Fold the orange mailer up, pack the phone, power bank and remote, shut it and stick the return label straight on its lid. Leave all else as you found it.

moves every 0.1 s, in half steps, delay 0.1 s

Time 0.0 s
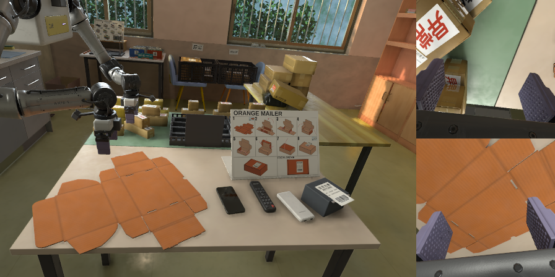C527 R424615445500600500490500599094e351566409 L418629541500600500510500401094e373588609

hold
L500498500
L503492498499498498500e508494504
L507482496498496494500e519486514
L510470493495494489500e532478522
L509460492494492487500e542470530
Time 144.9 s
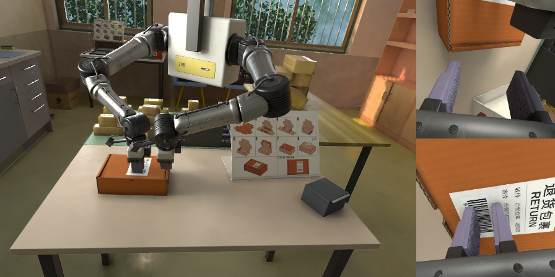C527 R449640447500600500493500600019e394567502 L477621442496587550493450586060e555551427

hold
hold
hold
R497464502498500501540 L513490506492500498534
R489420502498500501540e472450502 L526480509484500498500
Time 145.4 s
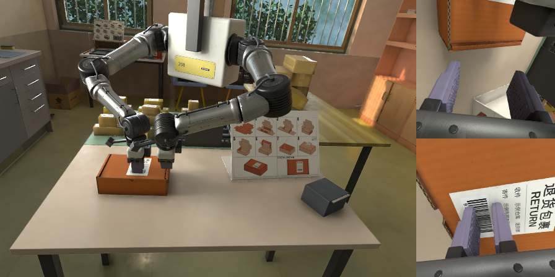C527 R449639448500600501493499600019e394566502 L477621442496587549493451587060e556550427

R463406503499500498540e454440514 L529476512482500498500
R436422505500500500540e446448527 L528478510482500498500
R415436509500500500540e442456536 L526478514483502499500
R409446511500500500540 L528478513483500499500
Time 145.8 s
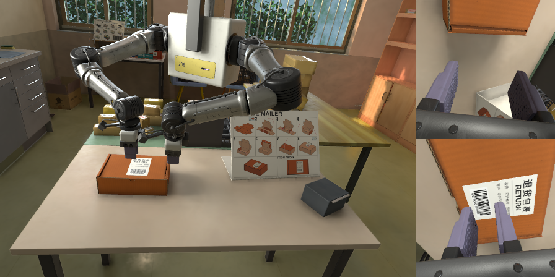C527 R439621449500600500493500600034e383554507 L484615444497593537492463593072e563543427

R406450510500500500540 L528478510482500498500
R406450510502500499540 L529478512482500498500
R403450510502500499538 L529478512482500498500
R410454510 L527480511484500498500
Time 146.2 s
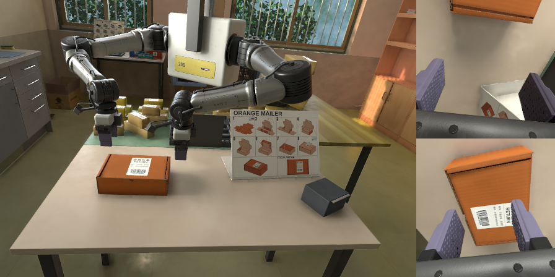C527 R418610451500600500493500600070e371547518 L490611447498597523492477597094e568538428

R446474505 L516486506490500499500
R481492501
hold
hold
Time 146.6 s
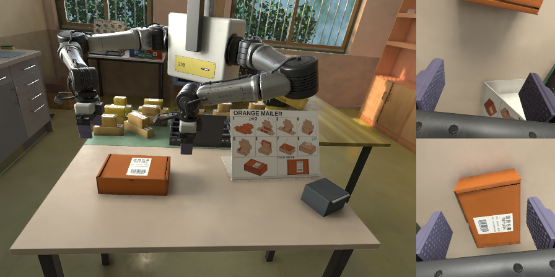C527 R408605452501600500492500600094e368545522 L493608448498599517492483598094e570536428

hold
hold
R504500499
hold
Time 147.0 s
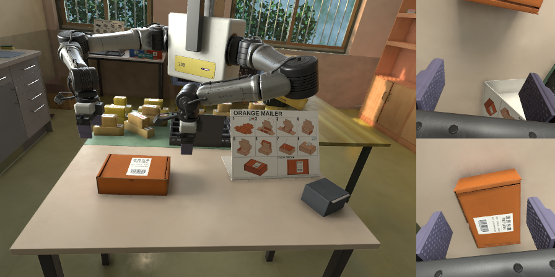C527 R408605452500600500493500600094e368545521 L493608448499599517492483598094e570536428

hold
hold
hold
hold
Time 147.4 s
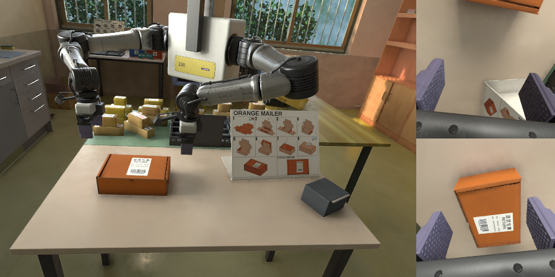C527 R409605452500600500492500600094e369545521 L493608448499599517492483598094e570536428

hold
hold
hold
hold
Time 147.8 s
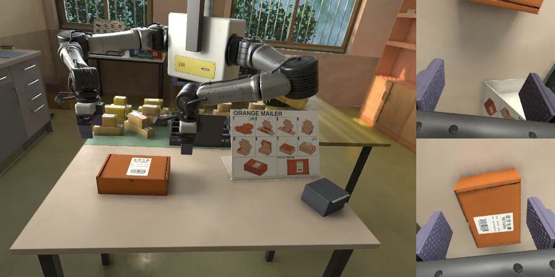C527 R409605452500600500493500600094e369545521 L493608448499599517492483598094e570536428

hold
hold
hold
hold
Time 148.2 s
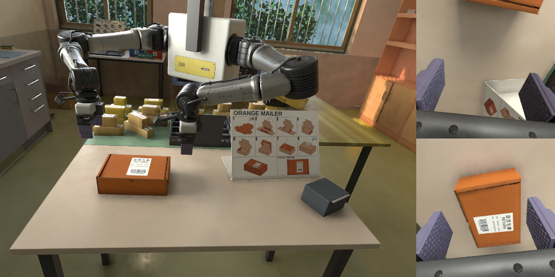C527 R409605452500600500493500600094e369545521 L493608448499599517492483598094e570536428

done
